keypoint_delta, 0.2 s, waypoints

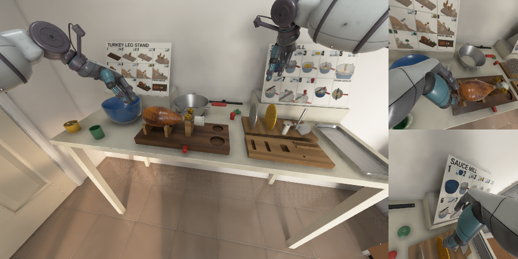R 369 149 623, 1 100 -1, 77 0 64, 59, tips 21 4 153, 21 112 155, 9 54 93. L -271 212 499, 58 73 -35, -12 -35 -93, 14, tips 22 -39 153, 34 -72 155, 9 -76 154. Base. Head 0 36. Camera 392, 0 59 80, 100 0 0

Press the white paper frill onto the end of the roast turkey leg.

R501501501504500503497500497t500500500i500500500m500500499 L500570500506501513502491487t500492500i500507500m500507500 B500500500 E500500
